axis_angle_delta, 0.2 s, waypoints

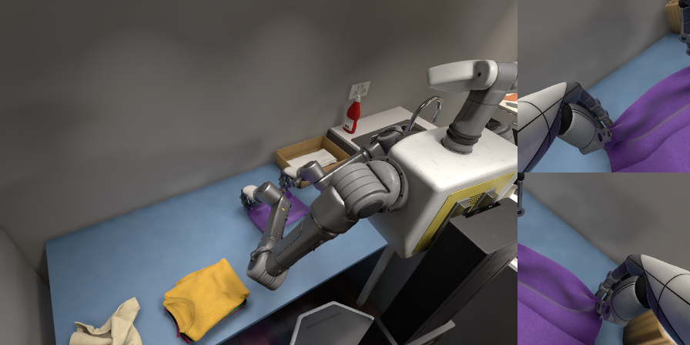R 635 78 51, 12 3 -99, 97 22 12, 1, tips 18 47 131, 25 64 135, 6 65 136, -11 59 131. L 586 278 51, 11 3 -99, -97 -22 -12, 2, tips 18 -46 132, 25 -63 136, 6 -65 136, -11 -58 132. Base. Camera -290 675 1081, 68 -33 -66, -39 -92 5

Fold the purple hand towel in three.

right position: -3.0 -0.7 1.4; rotation: 0.20 -0.96 0.18 1.8; gripper: 0.0; thumb: 0.1 1.7 -0.8; index: -0.2 -1.5 -0.6; middle: 0.0 -1.0 -0.4; ring: 0.0 -0.1 0.0
left position: -3.0 -0.7 1.5; rotation: 0.18 -0.98 0.01 1.6; gripper: 0.0; thumb: 0.1 -1.7 -0.7; index: -0.2 1.6 -0.6; middle: 0.0 0.9 -0.4; ring: 0.0 0.0 0.0
base: 0.0 0.0 0.0
